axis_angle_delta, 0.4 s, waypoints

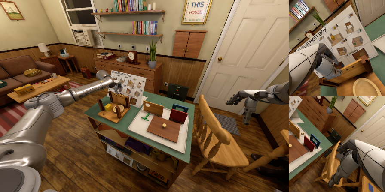R 535 -343 345, 0 0 -100, 100 0 0, 104, tips 9 -10 133, 25 112 135, 7 113 135, -11 113 131. L 802 387 174, 4 0 -100, -99 16 -4, 11, tips 15 -32 135, 17 -70 136, 7 -48 79, -11 -43 71. Base. Head 11 37. Camera 141 17 677, 78 16 -61, 20 -98 0

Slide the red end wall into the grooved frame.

right position: 0.0 -0.1 0.0; rotation: 0.07 -0.99 -0.11 0.1
left position: -2.8 -14.0 2.8; rotation: -0.49 -0.66 -0.57 0.8; gripper: 1.0; thumb: -0.1 0.1 0.0; index: 0.0 0.0 0.0; middle: 0.0 0.1 0.1; ring: 0.0 0.0 0.0
base: 0.0 0.0 0.0
head: -0.1 0.1
